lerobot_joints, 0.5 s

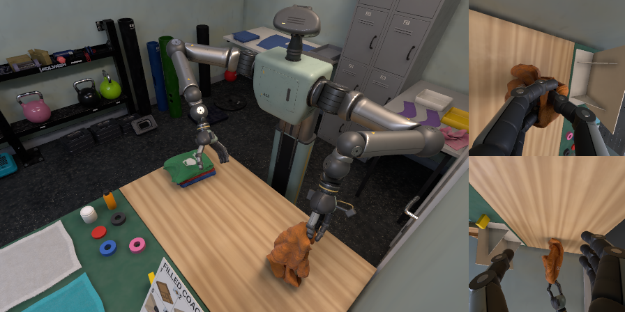R joints 106 52 -123 128 -25 -5 -21, 473 -54 1020, 24 64 -73, -97 10 -23, 110, tips 0 -65 145, 23 63 146, 0 63 147, -23 63 146. L joints 110 85 -101 122 -79 -19 -55, 508 463 1082, 47 16 -87, 88 -4 47, 0, tips 0 10 145, 23 7 143, 0 -7 148, -23 1 144. Torso joints 794. Base. Camera 1040 601 1824, -55 -51 -66, -70 71 3
{"right_j1.pos": 106.0, "right_j2.pos": 52.5, "right_j3.pos": -123.5, "right_j4.pos": 127.9, "right_j5.pos": -24.5, "right_j6.pos": -5.0, "right_j7.pos": -21.1, "right_grip.pos": 88, "right_thumb_x.pos": 0.0, "right_thumb_y.pos": -64.9, "right_thumb_z.pos": 144.9, "right_index_x.pos": 23.0, "right_index_y.pos": 62.9, "right_index_z.pos": 146.4, "right_middle_x.pos": 0.0, "right_middle_y.pos": 63.2, "right_middle_z.pos": 146.5, "right_ring_x.pos": -23.0, "right_ring_y.pos": 62.8, "right_ring_z.pos": 146.5, "left_j1.pos": 109.8, "left_j2.pos": 84.5, "left_j3.pos": -101.0, "left_j4.pos": 122.1, "left_j5.pos": -79.1, "left_j6.pos": -18.5, "left_j7.pos": -54.9, "left_grip.pos": 0, "left_thumb_x.pos": 0.0, "left_thumb_y.pos": 9.9, "left_thumb_z.pos": 145.2, "left_index_x.pos": 23.0, "left_index_y.pos": 7.5, "left_index_z.pos": 143.4, "left_middle_x.pos": 0.0, "left_middle_y.pos": -7.1, "left_middle_z.pos": 148.5, "left_ring_x.pos": -23.0, "left_ring_y.pos": 1.4, "left_ring_z.pos": 144.3, "t1.pos": 794.1, "forward.pos": 0.0, "left.pos": 0.0, "turn_left.pos": 0.0}

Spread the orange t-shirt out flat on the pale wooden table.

{"right_j1.pos": 106.0, "right_j2.pos": 52.8, "right_j3.pos": -123.5, "right_j4.pos": 128.0, "right_j5.pos": -24.5, "right_j6.pos": -4.9, "right_j7.pos": -21.3, "right_grip.pos": 88, "right_thumb_x.pos": 0.0, "right_thumb_y.pos": -65.4, "right_thumb_z.pos": 144.6, "right_index_x.pos": 23.0, "right_index_y.pos": 62.7, "right_index_z.pos": 146.1, "right_middle_x.pos": 0.0, "right_middle_y.pos": 63.1, "right_middle_z.pos": 146.2, "right_ring_x.pos": -23.0, "right_ring_y.pos": 62.6, "right_ring_z.pos": 146.1, "left_j1.pos": 109.7, "left_j2.pos": 84.6, "left_j3.pos": -101.0, "left_j4.pos": 122.1, "left_j5.pos": -79.1, "left_j6.pos": -18.5, "left_j7.pos": -55.0, "left_grip.pos": 0, "left_thumb_x.pos": 0.0, "left_thumb_y.pos": -5.6, "left_thumb_z.pos": 137.3, "left_index_x.pos": 23.0, "left_index_y.pos": 7.6, "left_index_z.pos": 143.4, "left_middle_x.pos": 0.0, "left_middle_y.pos": 7.2, "left_middle_z.pos": 142.4, "left_ring_x.pos": -23.0, "left_ring_y.pos": 3.1, "left_ring_z.pos": 143.5, "t1.pos": 794.1, "forward.pos": 0.0, "left.pos": 0.0, "turn_left.pos": 0.0}
